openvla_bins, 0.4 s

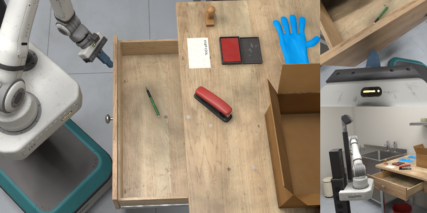R -191 -163 1742, 61 60 51, -47 80 -38, 0. Camera 1566, 0 -43 -90

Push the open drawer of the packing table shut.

189 126 132 116 150 117 0
